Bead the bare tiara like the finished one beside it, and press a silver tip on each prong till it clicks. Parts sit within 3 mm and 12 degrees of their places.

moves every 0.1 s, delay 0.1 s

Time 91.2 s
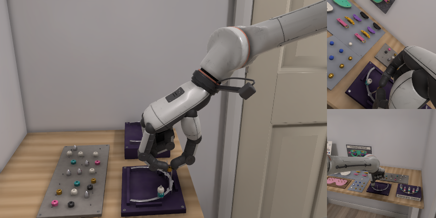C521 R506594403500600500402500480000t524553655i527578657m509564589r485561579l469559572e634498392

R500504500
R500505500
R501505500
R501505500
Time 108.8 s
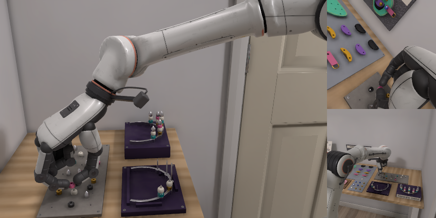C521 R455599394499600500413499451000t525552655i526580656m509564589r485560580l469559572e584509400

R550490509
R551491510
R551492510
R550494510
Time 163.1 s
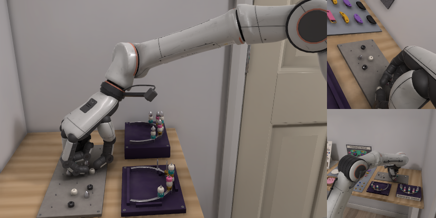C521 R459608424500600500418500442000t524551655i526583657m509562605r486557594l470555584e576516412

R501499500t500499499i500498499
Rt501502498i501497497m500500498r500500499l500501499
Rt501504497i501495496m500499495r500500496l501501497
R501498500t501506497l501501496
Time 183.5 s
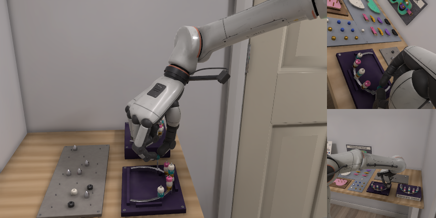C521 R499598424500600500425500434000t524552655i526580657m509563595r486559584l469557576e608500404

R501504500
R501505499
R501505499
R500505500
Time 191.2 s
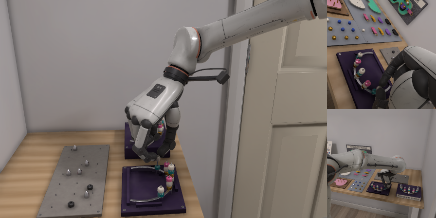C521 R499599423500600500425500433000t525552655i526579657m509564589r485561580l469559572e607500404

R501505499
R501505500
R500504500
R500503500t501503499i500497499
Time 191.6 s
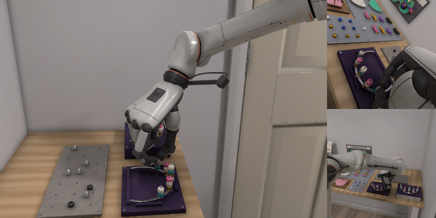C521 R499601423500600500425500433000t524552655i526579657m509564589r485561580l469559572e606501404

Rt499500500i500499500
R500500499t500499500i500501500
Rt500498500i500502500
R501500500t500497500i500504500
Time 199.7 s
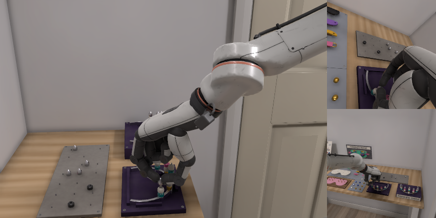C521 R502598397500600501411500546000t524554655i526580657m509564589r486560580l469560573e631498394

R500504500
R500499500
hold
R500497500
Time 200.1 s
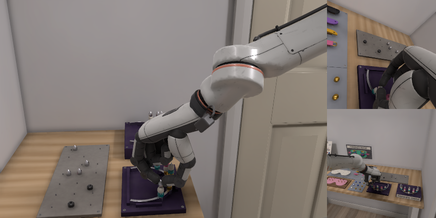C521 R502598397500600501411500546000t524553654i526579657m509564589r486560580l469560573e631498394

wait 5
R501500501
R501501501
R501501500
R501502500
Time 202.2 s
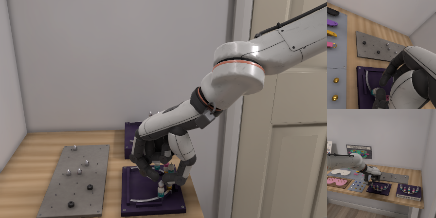C521 R502597397500600501411500546000t524553655i526580657m509562598r486557587l469556579e631498394

Rt500504500i500495500
R501501500t501502498i501496498
R501504501m500500498r500500498l501501498
R501507501t501504498i501496498m500500497r500501497
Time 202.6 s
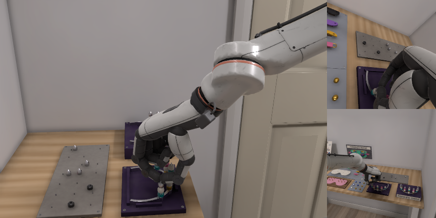C521 R502597397500600501411499546000t524556654i527576657m509562605r486557594l470555585e631498394

R502509501t500504499m500500497r500501497l500501497
R502512501m500500498l500500498
R503515501r500500498
R503517501
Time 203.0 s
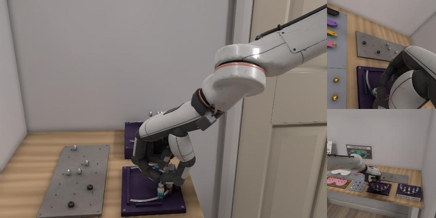C521 R502598397499600501411499546000t525556653i527576656m509562602r486558591l470556582e631498394

R503517501
hold
hold
R502513501t500502500i500498500
R502509501t500500501i500499500
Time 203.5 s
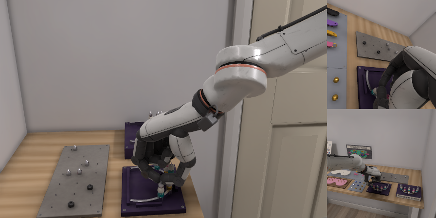C521 R502598397498600500411498546000t525556653i527576655m509562602r486558590l470556581e632498394

R501505500t500499500i500501500
R501501500t500498500i500502500
R500499500t500497500i500503500
Rt500496500i499503500
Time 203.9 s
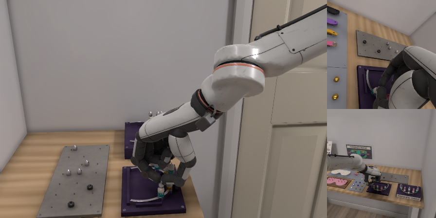C521 R503598397500600501411500546000t525555653i527578655m509562602r486558590l470556581e631498394

Rt500497501i499505501m500500502r500500502l500500501
Rm500500503r500500503l500500502
Rt500498501i499503501
Rt500498501i499502501m500500502r500500502l501500502
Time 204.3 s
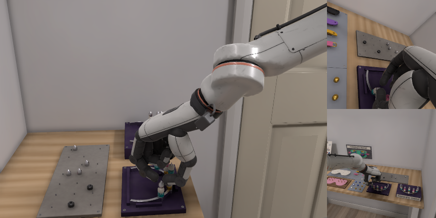C521 R502598397500600501411500546000t524551653i526583656m509562604r486557592l469556583e631498394

R501499501
R500494501r500500501
R497489502500501500500
R486489508500502500500
R473493515500503500500
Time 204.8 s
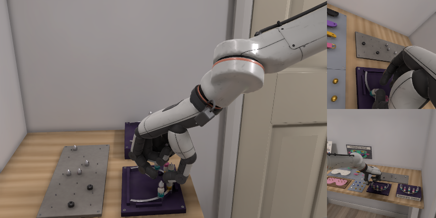C521 R502596397500600501412500547002t524549654i525584657m509562605r486557593l470556584e631498394

R462498521500505500500
R456501523500506500500
R454504524500506501500
R454506525500506501500
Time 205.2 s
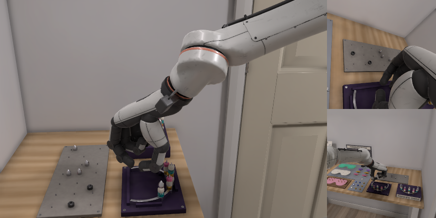C521 R487594405501600500415501553002t524549654i525584657m509562605r486557593l470556584e616498393

R455508525500506501500
R455510525500506502500
R457513523501505502500
R462513521501505502500
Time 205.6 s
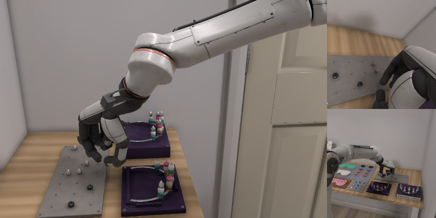C521 R467598416501600499420502560002t524549654i525584657m509562605r486557593l470556584e595503395

R474512514
R487510508501502502500
R495506503
hold
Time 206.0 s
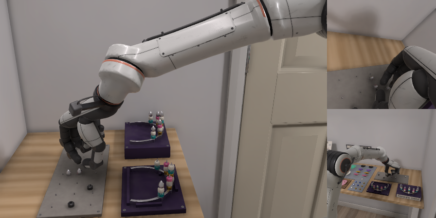C521 R455604423501600499423501564002t524549654i525584657m509562605r486557593l470556584e582510397

R501499500m499500500
Ri501500500
hold
hold
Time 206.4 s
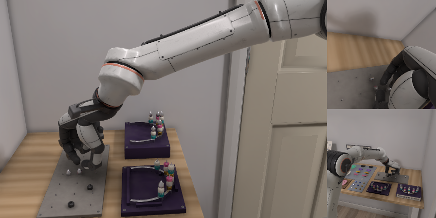C521 R454605423500600500423500564002t524549654i526584657m508562605r486557593l470556584e582510397

hold
R502498500
Ri499500500m501500500
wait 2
R497505499
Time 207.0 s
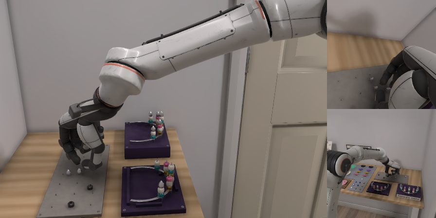C521 R454604423500600500423500564002t524549654i526584657m509562605r486557593l470556584e582510397

R495509499
R496510499
R499505500t500503500i500497500
R501502500t500505500i500495500
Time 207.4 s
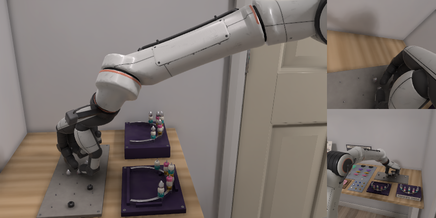C521 R452608423500600500423500564002t524549654i526584657m509562605r486557593l470556584e580511397

R501501500
Rt500504501i501495500
Ri501495500
Rt500500499i500498499
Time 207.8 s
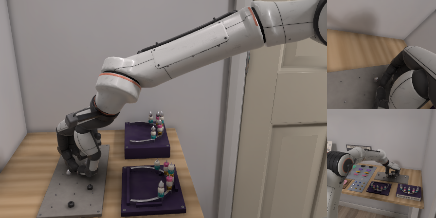C521 R452609423500600500423500564000t524554655i526580657m509562605r486557593l470556584e580511397

Rt501503497i501496497m500500497r500500497l500500498
Rt501506495i501494495m500499495r500500496l500500496
Rr500500496l501500496
R501497500t501508497i501493497m500500495r500500496l501501496
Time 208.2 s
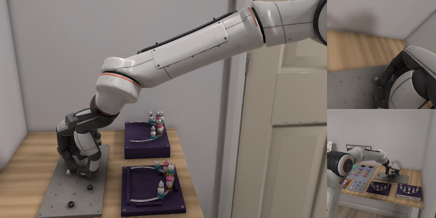C521 R452609423500600500423500564000t524553654i526579657m509562602r486557591l470556582e580511397

R501491500t501508497m500500495r500500496l501501497
R504484499500499500500r500501496l501501497
R515479496500497500500m500500496r500501496l500501497
R527477492500494500500m500500496r500501496l500501497
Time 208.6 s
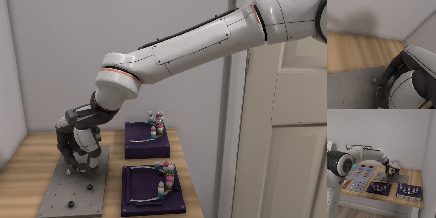C521 R453606423500600500423500564000t524553655i526579657m509561596r486558586l470557578e581510397

R540478487500490500500
R548482484500488499500m500501496r499501496l500501497
R553485483499487499500
R553488483499487499500
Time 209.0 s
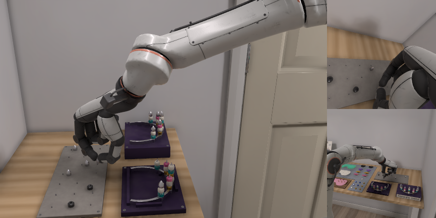C521 R468597417499600501415499553000t524553655i526579657m509562592r486558582l470558574e599502396

R554490482499487499500m500502498r500502499
R553492482499487498500
R553495483499487498500
R548498484499488498500
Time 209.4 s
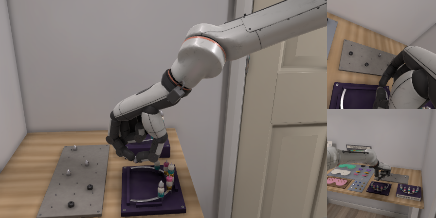C521 R491592409499600500406499535000t524553655i526579657m509564589r486560580l469559573e623498394

R536501488499491498500
R521504493499495498500
R509504497
R503502499499499499500
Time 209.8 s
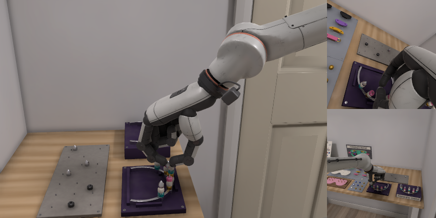C521 R507592404499600500403499523000t524553655i526579657m509564589r486560580l469559573e639498392

hold
R500499500
hold
R499501499
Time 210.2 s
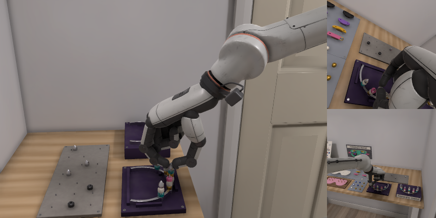C521 R507593404500600500402500522000t524553655i526579657m509564589r486560580l469559573e640498392

R498503497
R498504497
R499504499
R500504500
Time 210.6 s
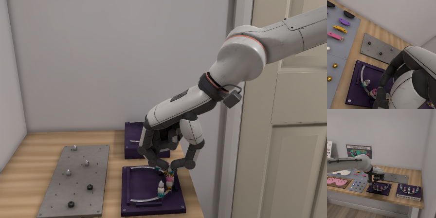C521 R506594403500600500402500522000t524553655i526579657m509564589r486560580l469559573e639498393

R501505500
R501505500
R500504500
R500503500
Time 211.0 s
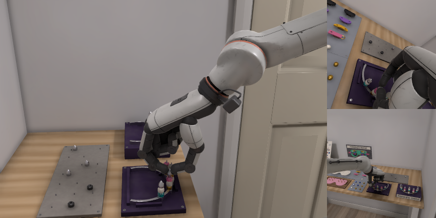C521 R507596403500600499402500522000t524553655i526579657m509564589r486560580l469559573e638498393

hold
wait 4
R500500501
hold
hold
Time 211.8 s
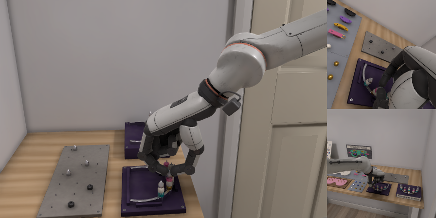C521 R507597403500600499402500522000t524553655i526579657m509564589r486560580l469559573e638498393

Rt502507497
R500499500t501503499i501497499
R500497501t500499500i500501500
R500496501
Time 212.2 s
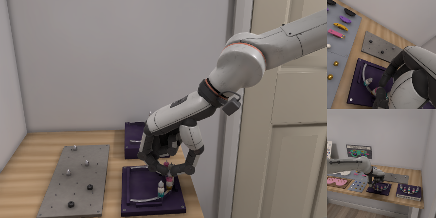C521 R507597403500600499402500522000t525553655i526579657m509564589r486560580l469559573e638498393

R500495501t499498500i499503500
R500496500t500503500i500496500m499498517r500497514l501496512
Rt500506500i500494500
hold
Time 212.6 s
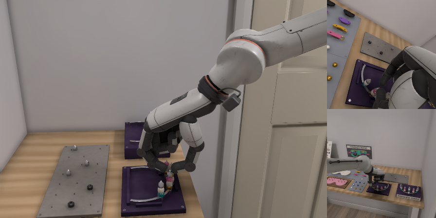C521 R506595403500600499402500522000t524552655i526580657m509563592r486559583l469558575e638498393

Rt500505500
R500501500t501503498i501495497m500500501
R501504501m500500498r500500498l500501498
R501508501m500500497r500500497
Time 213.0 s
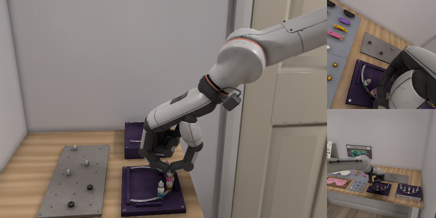C521 R507595403500600499402500522000t524556655i526576658m509562605r486557594l470555585e638498393

R501510500r500500497l500501497
R502513500m500500498r500500498
R503516501
R503518501
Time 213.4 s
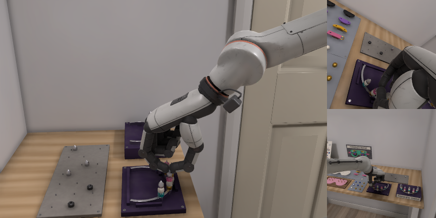C521 R506596403499600499402499522000t524555653i526576656m509562602r486557591l469556582e638498393

hold
hold
R502513500t500504500i500497499
R501509500t500501500i500499500
R500505501t500499500i500501500
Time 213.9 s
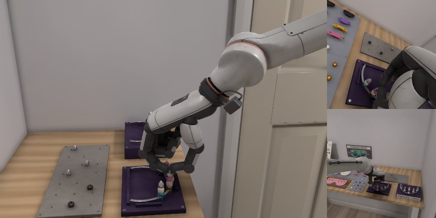C521 R506596403499600499402499522000t525554653i527576655m509562601r486557590l469556581e638498392

R499501501t500498500
R499500500t500498500i500503500
R500499500t500497500i500503500
Rt500497500i499503500
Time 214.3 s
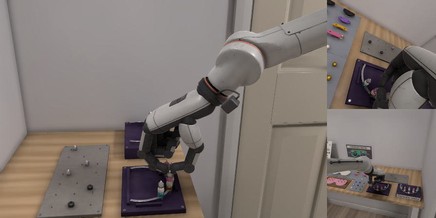C521 R506596403500600499402500522000t525552652i527577655m509562601r486557590l469556581e637498393

Rt500498501i499505501m500500501r500500501l500500501
R500499500i499505501m500500503r500500502l500500502
Rt500500502r500500503
Rm500500503l501500502
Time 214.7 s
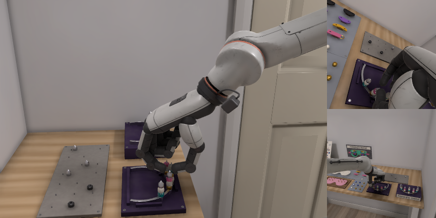C521 R506596403500600499402500522001t524550653i526582656m509562602r486557591l469556582e637498393

Rt500500501
R500497501r500500501
R499490501
R490487506
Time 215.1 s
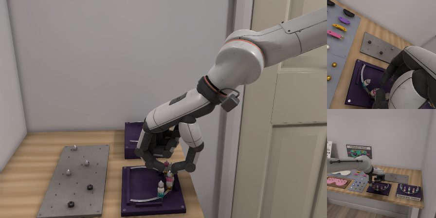C521 R506595404500600499402500522002t524550655i526584656m509562605r486557593l470556584e637498393

R476489515501499500500
R463494522
R456499526500499500500
R453504528500499500500
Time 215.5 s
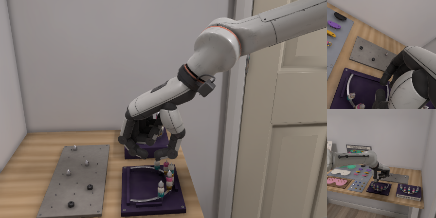C521 R494591411501600500402501521002t524549655i526584656m509562605r486557594l470556584e628498393

R452507529500498501500
R453510529
R454512529501499502500
R456514526
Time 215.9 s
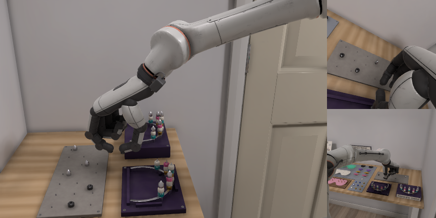C521 R473595424502600499402502518002t524550655i526584656m509562605r486557594l470556584e605500398

R459517525501499502500
R467518520
R480517512
R492511505
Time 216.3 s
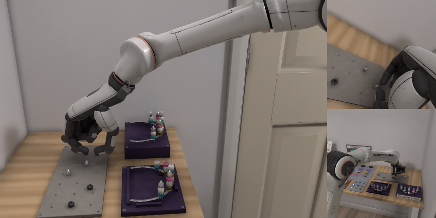C521 R457603433502600500401502517002t524550655i526584656m509562605r486557594l470556584e587508405

hold
R501499500
hold
hold
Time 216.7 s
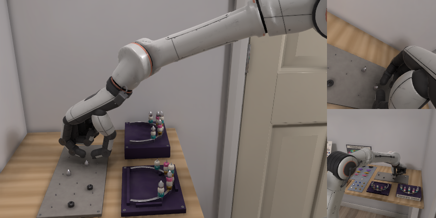C521 R456605434500600501401500517002t524550655i526584656m509562605r486557594l470556584e584509406

hold
hold
R501498499
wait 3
R498503498
R496508497
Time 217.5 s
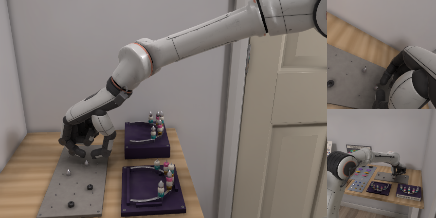C521 R456605434500600501401500517002t524550655i526584656m509562605r486557594l470556584e585509406

R497509498
R500506500t500503500i500498500
R501503500t500505500i500496500
Ri500496500
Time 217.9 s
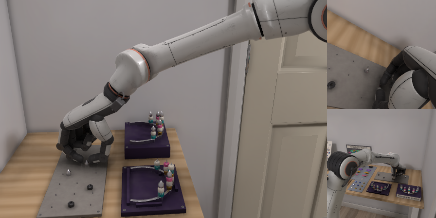C521 R454608433500600501401500517001t524550655i526584656m509562605r486557594l470556584e583510406

Rt500504500i501495500
Rt500503500i501495500
Rt500500499i500499499
Rt500503497i500497497m500500498r500500498l500500498
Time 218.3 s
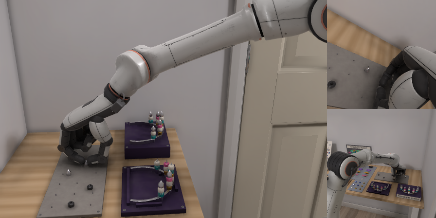C521 R454608433500600501401500517000t524554655i526580657m509562605r486557594l470556584e583510406

Rt501506496i501495496m500499495r500500496l501500496
Rt501507497i501494497r500500496
R501498500i501493497m500500495r500500496l501501496
R501491500m500500495r500500496l501501497
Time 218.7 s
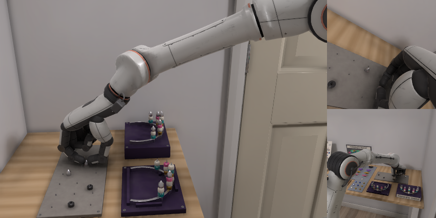C521 R454609433500600501401500517000t524554654i526580656m509561601r486557590l470556581e583510406

R503483499r500500496l501501497
R514476494500498500500m500500496r500501496l500501497
R528473489500496500500m500500496r500501496l500500497
R540475485500495500500m500500496r499501496l500501497
